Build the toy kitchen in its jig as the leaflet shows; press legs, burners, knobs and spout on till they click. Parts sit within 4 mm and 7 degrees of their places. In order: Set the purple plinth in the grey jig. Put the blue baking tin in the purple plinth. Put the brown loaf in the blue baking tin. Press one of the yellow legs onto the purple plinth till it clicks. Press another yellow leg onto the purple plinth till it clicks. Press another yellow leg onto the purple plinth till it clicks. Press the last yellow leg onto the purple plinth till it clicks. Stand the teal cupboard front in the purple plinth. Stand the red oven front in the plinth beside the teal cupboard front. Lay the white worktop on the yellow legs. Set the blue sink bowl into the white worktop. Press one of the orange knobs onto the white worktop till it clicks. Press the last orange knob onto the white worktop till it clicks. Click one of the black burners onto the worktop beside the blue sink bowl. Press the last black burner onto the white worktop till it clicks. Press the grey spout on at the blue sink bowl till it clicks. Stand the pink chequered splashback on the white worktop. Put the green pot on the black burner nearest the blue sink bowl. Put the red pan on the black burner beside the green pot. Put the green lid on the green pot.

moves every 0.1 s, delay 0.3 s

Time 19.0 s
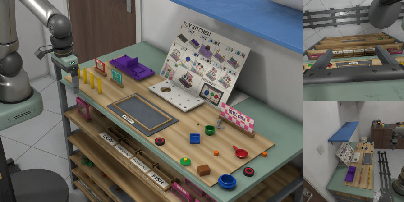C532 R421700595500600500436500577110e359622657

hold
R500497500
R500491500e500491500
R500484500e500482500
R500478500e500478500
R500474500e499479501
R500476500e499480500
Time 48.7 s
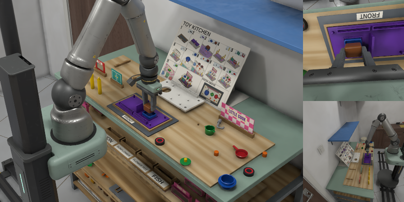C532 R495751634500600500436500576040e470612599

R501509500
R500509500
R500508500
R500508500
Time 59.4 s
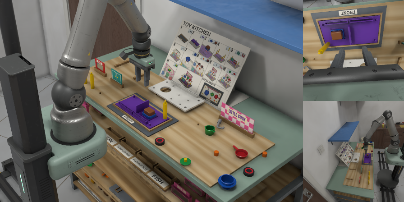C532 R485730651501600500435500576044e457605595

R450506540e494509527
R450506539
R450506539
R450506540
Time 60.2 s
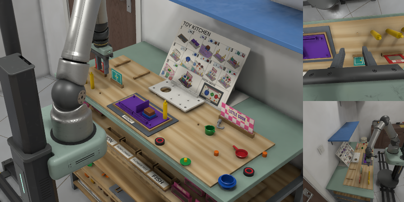C532 R440735686501600500435501576044e447613619

R490501508
R497500502500500501500
hold
hold
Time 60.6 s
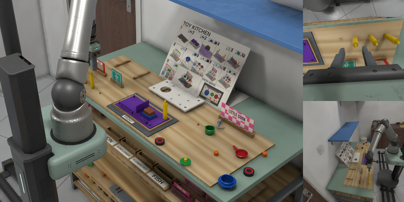C532 R428737695501600500435501576044e441619629

R500506501501500500496
R501514502
R501521502
R501524502
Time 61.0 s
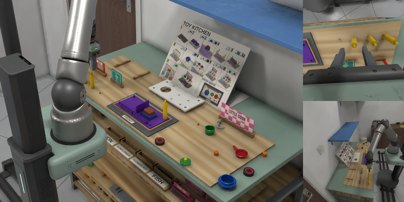C532 R428737696500600500436500576043e441619629

R501524501
R501523501
R500520500
R500515500
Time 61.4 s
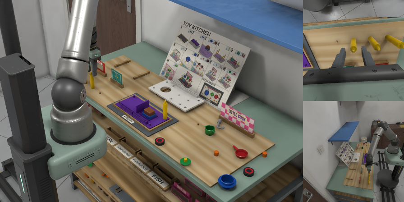C532 R428748696500600500436500577040e441624635

R500509500
hold
hold
R500499500500500500460
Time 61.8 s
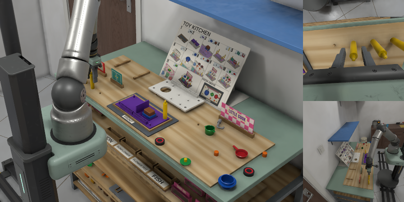C532 R428755697500600500436500576040e441628638

hold
R500500500
hold
hold
hold
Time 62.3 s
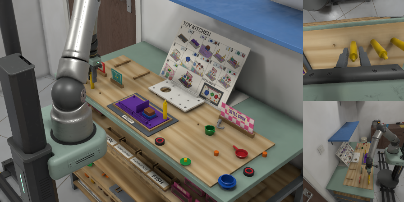C532 R428755697500600500436500576017e441628638

R500492500
R500482499
R503473496
R508471490
R519476477
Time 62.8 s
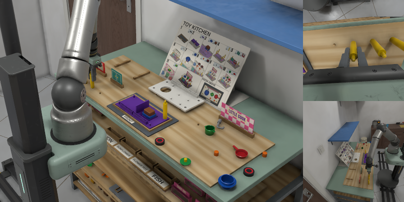C532 R428751696500600500436500577017e441625636

R529484465
R535491458e515481467
R537494456e515483467
R538495455e512484468
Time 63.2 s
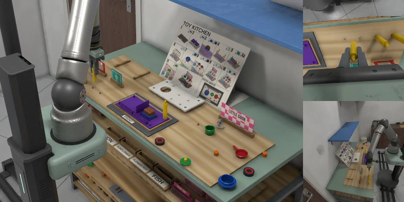C532 R436740687500600501436499576017e444616625

R539495454e510485468
R539496454e508487468
R538495455e506489469
R538495455499501499500e504490469
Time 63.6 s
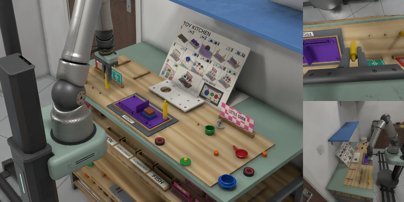C532 R451738669500600501436499576017e449610613

R538495454
R538497454
R538498454
R538504455
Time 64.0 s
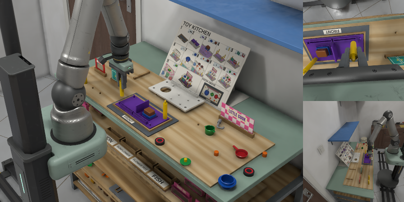C532 R471736647500600501436500577017e452604596

R537510456
R533514461
R528515467
R518516479
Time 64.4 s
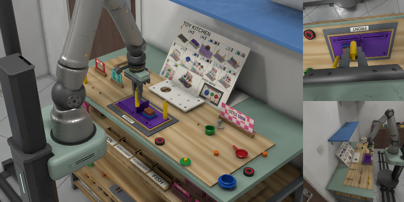C532 R487738626500600500436500577017e456603587

R509516490
R503510497
hold
hold
